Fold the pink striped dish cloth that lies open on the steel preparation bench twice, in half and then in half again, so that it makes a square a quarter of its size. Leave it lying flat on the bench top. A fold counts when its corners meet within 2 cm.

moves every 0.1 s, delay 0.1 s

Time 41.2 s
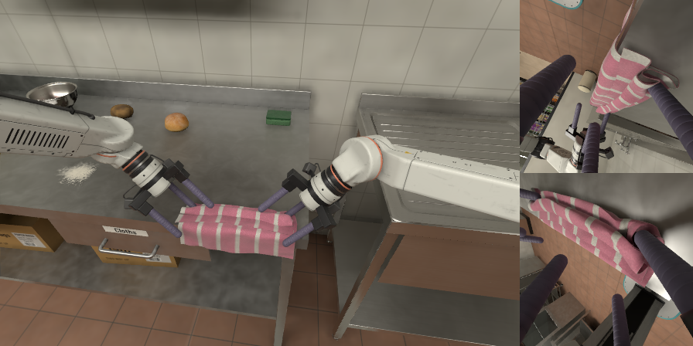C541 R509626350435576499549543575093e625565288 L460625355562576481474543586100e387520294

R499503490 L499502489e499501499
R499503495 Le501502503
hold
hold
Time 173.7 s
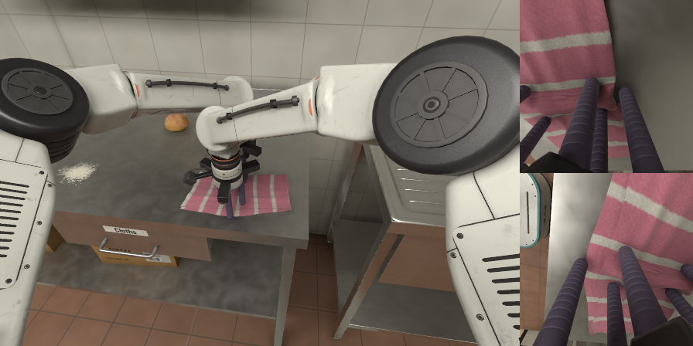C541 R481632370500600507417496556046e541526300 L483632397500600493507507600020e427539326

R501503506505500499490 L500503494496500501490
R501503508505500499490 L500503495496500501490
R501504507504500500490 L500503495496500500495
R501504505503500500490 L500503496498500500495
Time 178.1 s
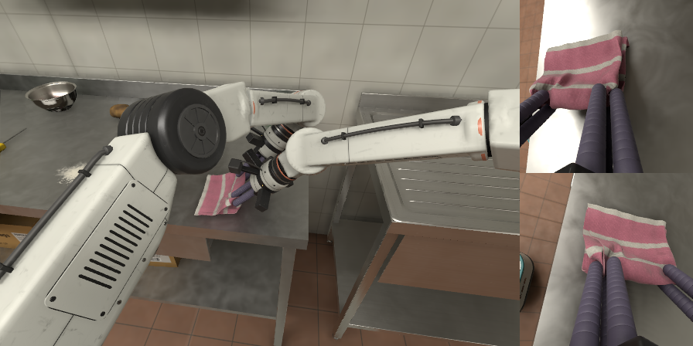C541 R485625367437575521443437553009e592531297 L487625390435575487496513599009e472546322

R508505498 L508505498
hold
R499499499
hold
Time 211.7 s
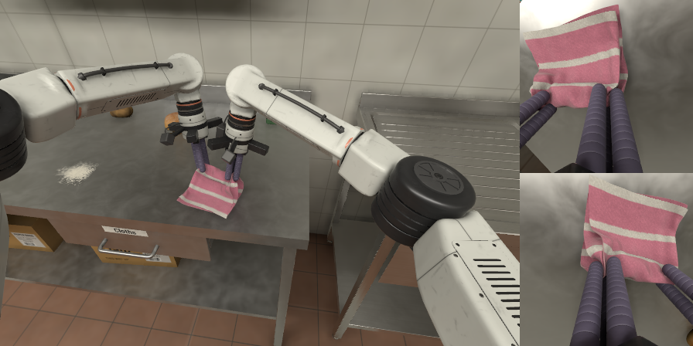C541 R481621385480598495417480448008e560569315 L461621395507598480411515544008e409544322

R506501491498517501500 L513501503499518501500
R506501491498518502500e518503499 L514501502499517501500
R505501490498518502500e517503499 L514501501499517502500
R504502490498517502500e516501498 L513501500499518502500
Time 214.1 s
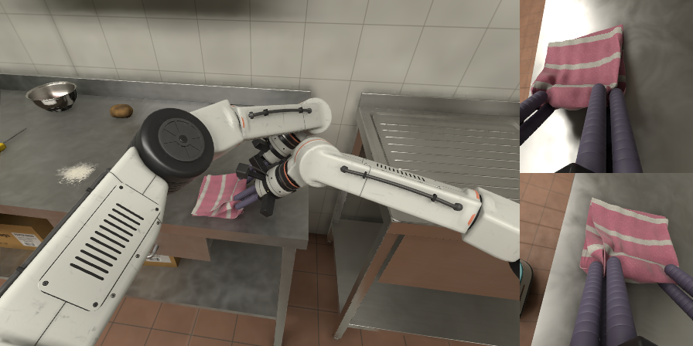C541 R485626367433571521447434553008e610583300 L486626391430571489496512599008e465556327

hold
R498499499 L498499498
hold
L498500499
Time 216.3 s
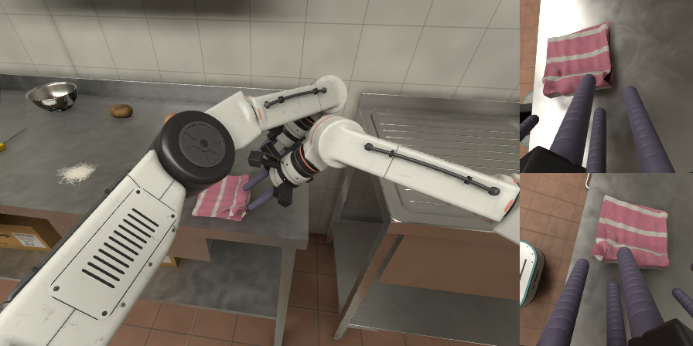C541 R494615362437576516441440554042e615576297 L496615395435576494500508600041e473556325

hold
L498499498
hold
hold
L490494499502500498503
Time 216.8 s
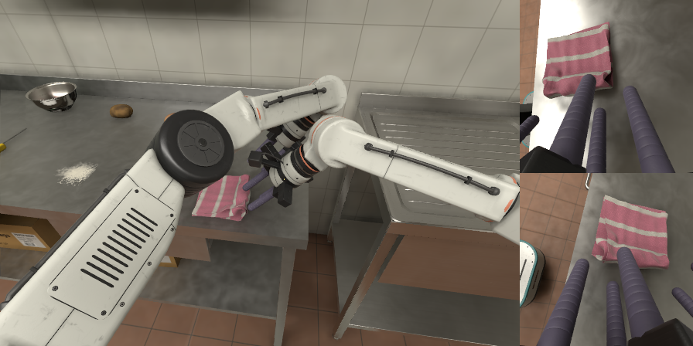C541 R494615362437576516441440554042e615576297 L496616395435576494500508600041e473555325

L481489500503500495505
L471484501504499492500
R498499499500500500507 L466482501505499491503e453467499
R496499500502495499500 L461480501506499490500e453460492
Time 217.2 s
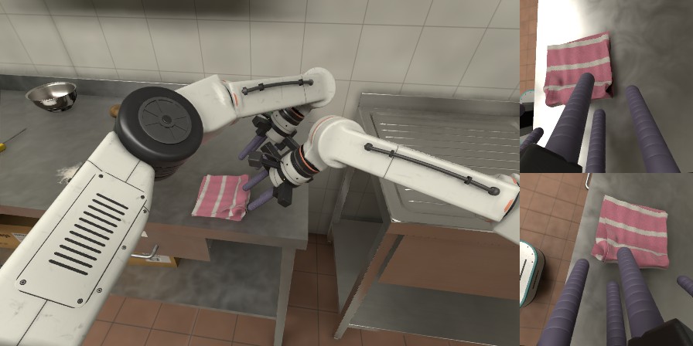C541 R494615362437576516441440554042e615576297 L487611396442581498500503600049e454541325

R494498502505489497514 L458479500506498489503e449464488
R492498504507485495500 L456478498505497488500e443475488
R490498505507484494509 L454480496505496489504e441484488
R489497506507484495500 L454482492504494490500e445489486
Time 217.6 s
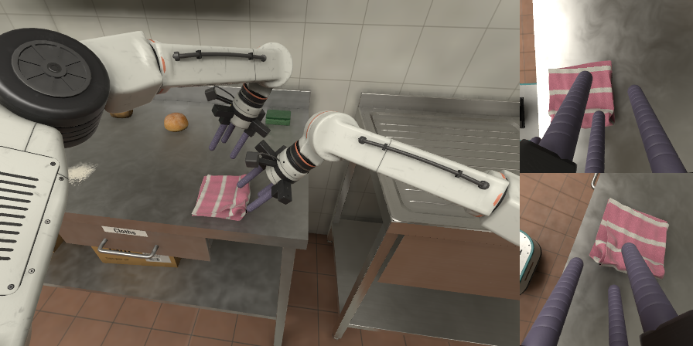C541 R491615363439578511429440537061e609576301 L469602396456590504497494600056e428528319

R490497507508484495516 L454483489503493491504e448492483
R489499510507485495500 L455484486502492491500e452496482
R487499514507486496519 L455485484501491491505e454498480
R487501520505490497500 L454486483501490492500e457501479
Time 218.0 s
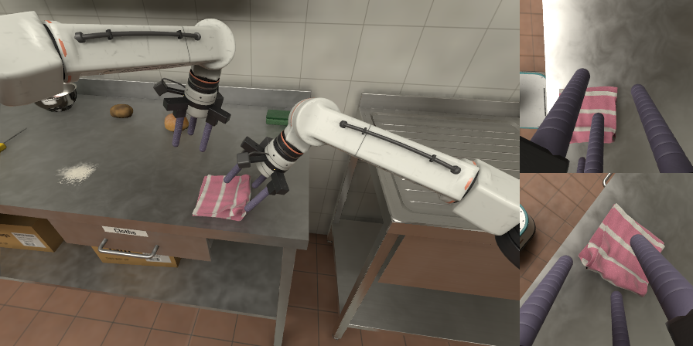C541 R486614368443582505419443513086e599576307 L449595391469595504485491598064e404524310

R488503524502496499512 L455486484501490492503e459503478
R490506522 L457487484501491492500e463505478
R493509516 L459487484501492493500e467507478
R498511509 L467488487500493495500e475508483
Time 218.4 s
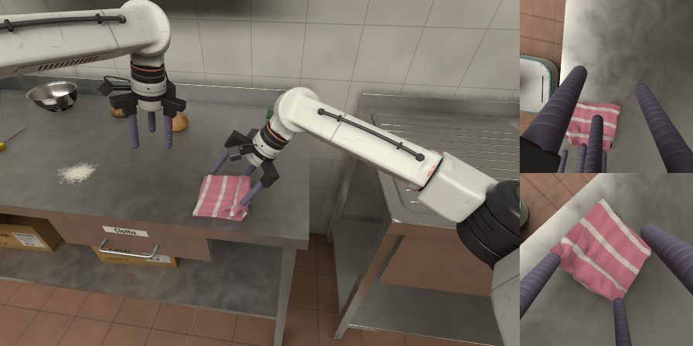C541 R482617377444583503417444506109e590578311 L429590385481598503470491595068e386526297

R502510502 L477491490500495496500e485505490
R505510499 L489495495500497498500e494502496
R506510499 L497497497500499500503
R505509499
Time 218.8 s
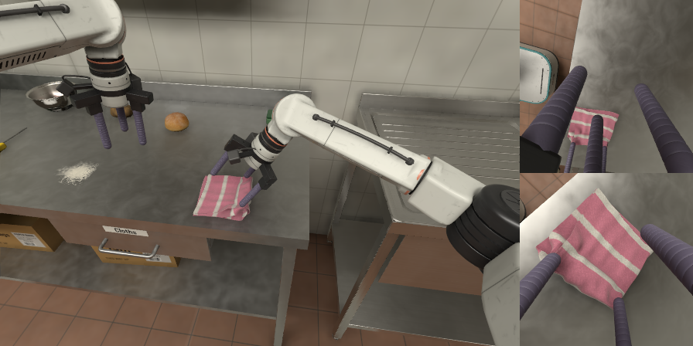C541 R482622379444583504417444506109e591580311 L420587382487599503464493593068e381527294

R505509499
R505509498
R505509498
R504506499
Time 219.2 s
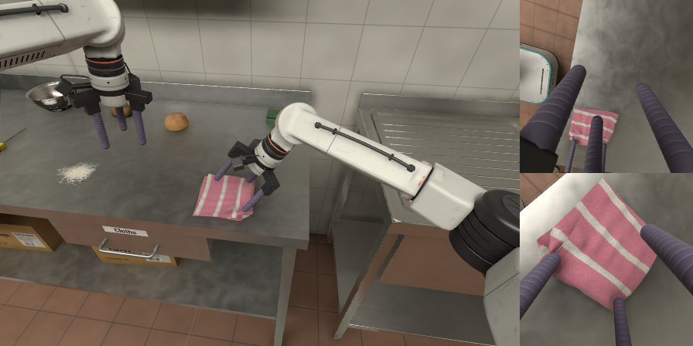C541 R484626379444583504417444506109e592582310 L420587381486599502464493593071e381527293

R503503499 L501499499
hold
R501503499
hold
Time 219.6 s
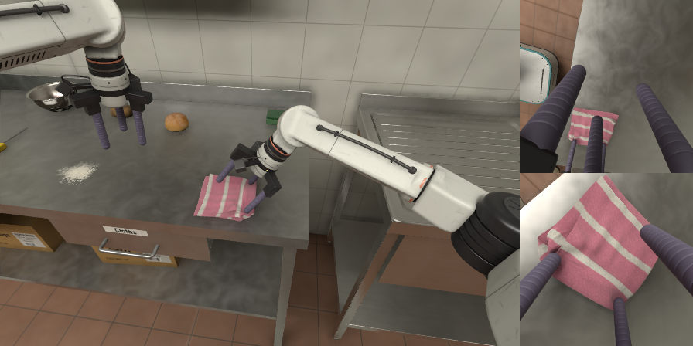C541 R484627379444583504418444506109e592582310 L420587382486599502464493593071e381527294

hold
R501498499
R501492499e498498501
R501484499e498495501
R501477498e497491502
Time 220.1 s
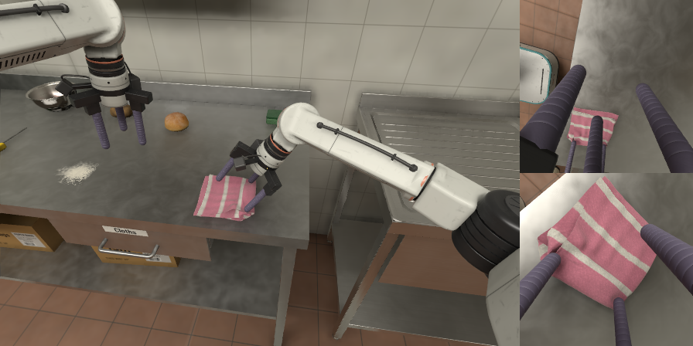C541 R485624379444583504417444506109e592581310 L420587382486599502464493593071e381527293

R500477498e496492502
R500482499
R501489499
hold
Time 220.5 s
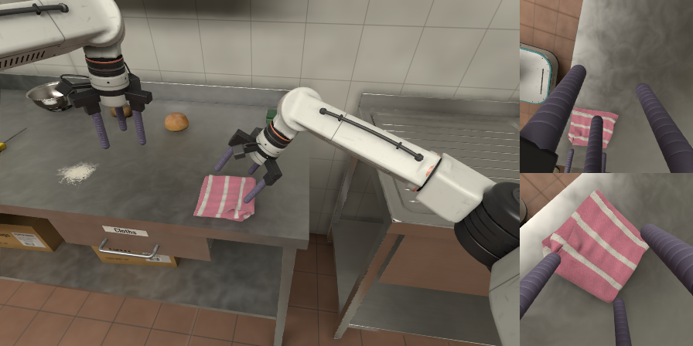C541 R485616379444583504417444506109e592577310 L420587382486599502464493593071e381527293

R501499499
hold
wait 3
L503498499
R502499499
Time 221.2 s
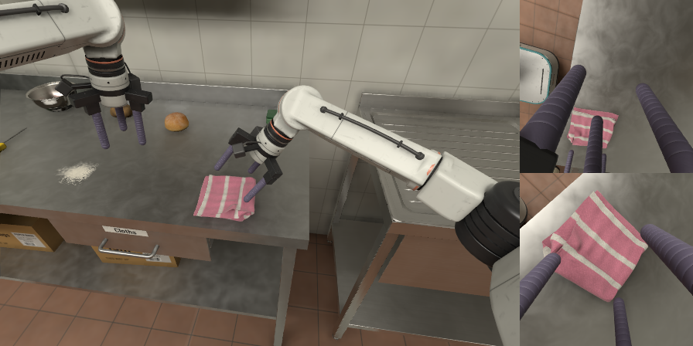C541 R485616379444583504417444506109e592577310 L420587382486599502464493593071e381527294

hold
R501499499
hold
R498499499500500499500
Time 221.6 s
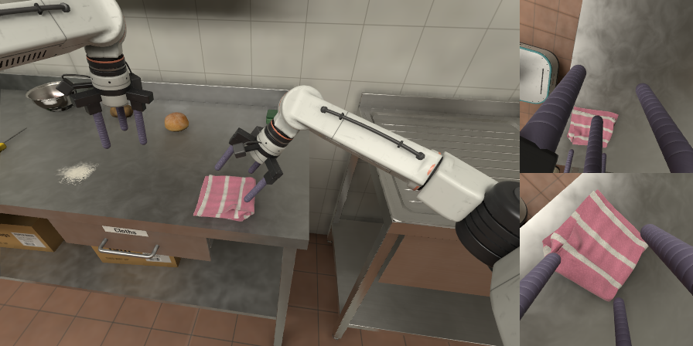C541 R485616379444583504417444506109e592577310 L420587382486599502464493593071e381527294

R492499500499499498500
R483499501498499497500
R472500501498499495500e462494511
R466501502497498494500e451493511 Le502501503
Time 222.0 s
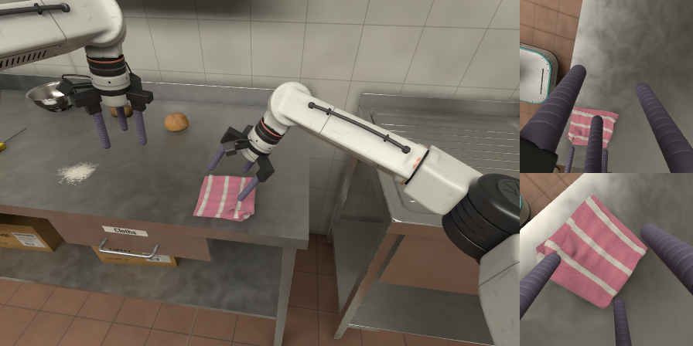C541 R477617380448585501415448506109e582574313 L420587382486599502464493593071e381527294

R463501503496498494500e443491510
R464501503497498494500e442492506
R468504502498499494500e444494503
R474509502498499495500e451500498
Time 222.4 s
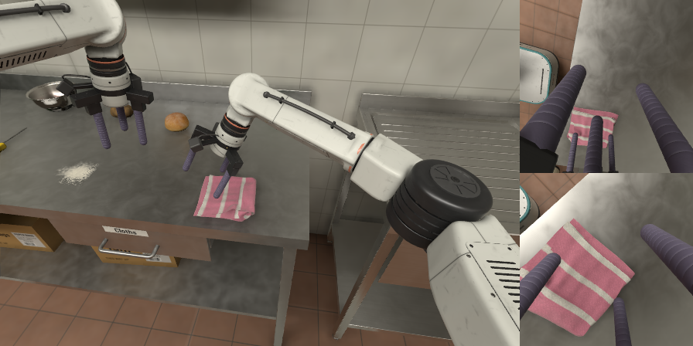C541 R461619382457590494410457506109e558571316 L420587382486599502464493593071e381527294

R485513501
R495516500500500499500
R500512500
R500510500
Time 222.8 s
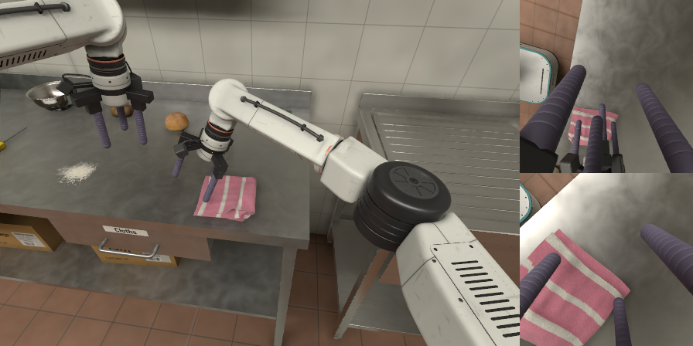C541 R457625383459591492409460506109e550572315 L421586382486599502464493593071e381527294

R500508500
R499507499
R500504499
hold
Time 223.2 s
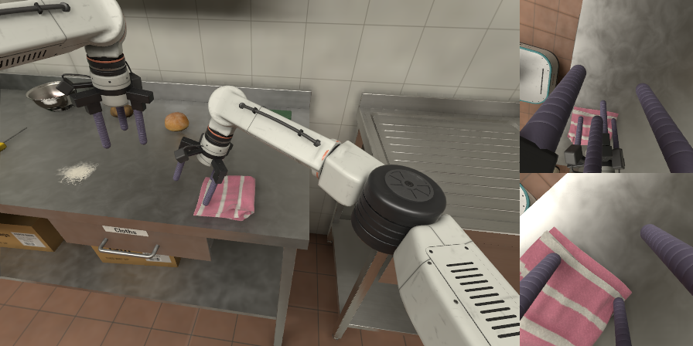C541 R457627383459591493409460506109e550573316 L420586382486599502464493593071e381527294

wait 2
R500502498
R500500498
R501494498
R502486498
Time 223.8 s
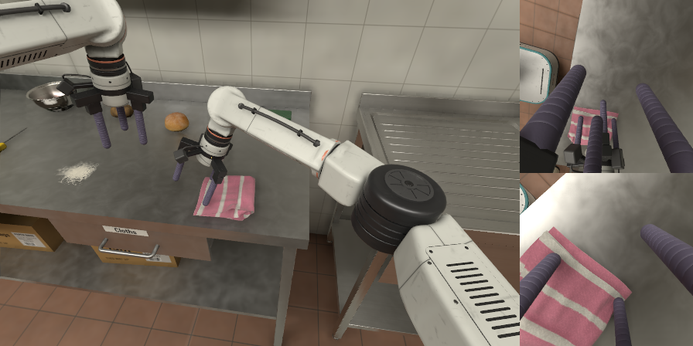C541 R456627383460591494409460506109e550573316 L420587382486599502464493593071e381527294

R505478497499500501500e501494499
R511476496500500502500e510495501
R522479495500500502500e523497501
R530481495500500503500
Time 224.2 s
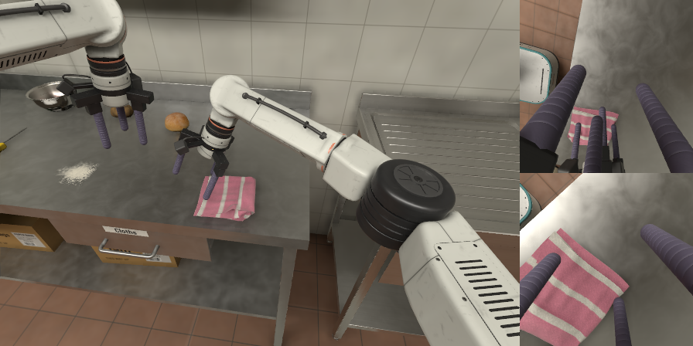C541 R460619382458591493409458506109e557570316 L421587382486599502464493593071e382527294

R533481495500500504500
R532483494
R525486495499499502500e522500497
R517490496499499502500e513504498
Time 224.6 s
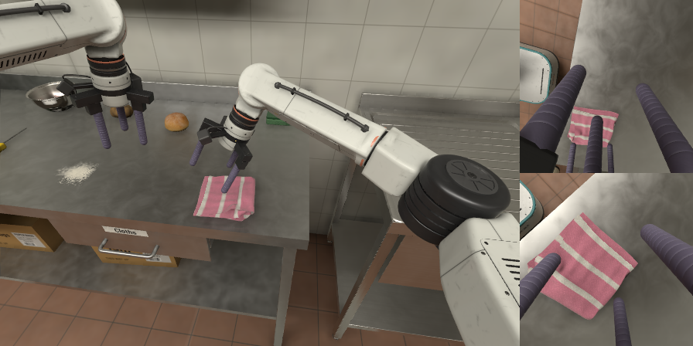C541 R473611381454589494411455506109e572568315 L420587382486599502464493593071e381527294

R509495497
R503498498500500500500
R501498499
hold
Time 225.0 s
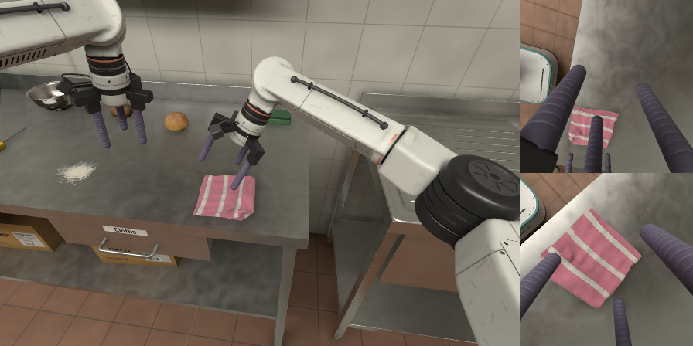C541 R476609380453588493412453506109e574568314 L420586382486599502464493593071e381527293

hold
R502499498500500500497
R509494494500501498500
R517488489501501496494
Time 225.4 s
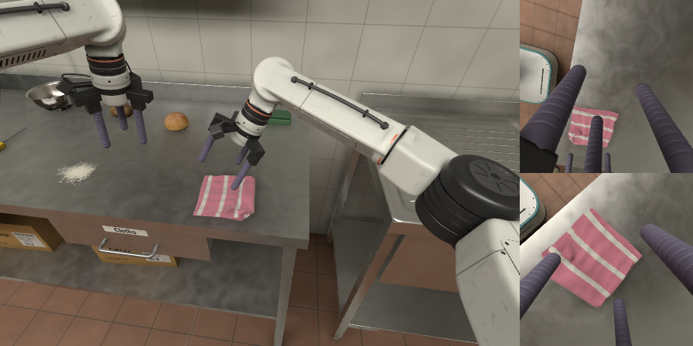C541 R478608379454589493411454507106e576567314 L420586382486599502464493593071e381527293

R527481483502502495500e522486495
R535475478502502493496e528482491
R540473476501503492500e529476488
R541472474501503491496e527473486
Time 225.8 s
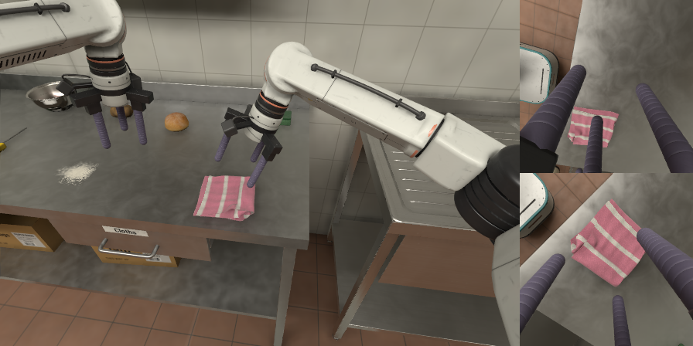C541 R491599371463593498407463509099e589559310 L420587382486599502464493593071e381527294

R541472474501502490500e525473484
R541472474501502490496e524473482
R539473476501503491500e521475482
R536475478501503492500e518479483
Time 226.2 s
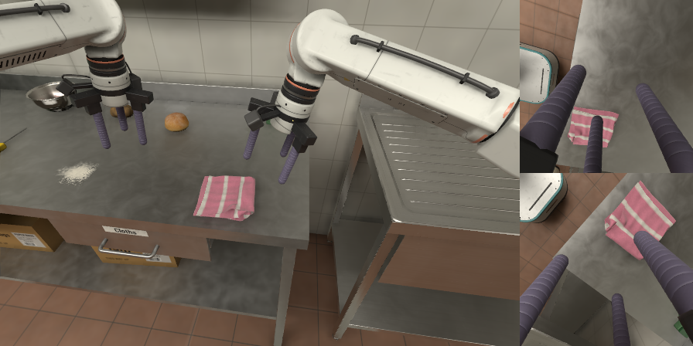C541 R509588360476597502404476512091e601547301 L420587382486599502464493593071e381527294

R528481483500502494500
R519487488500501495500
R509493493
R503497497
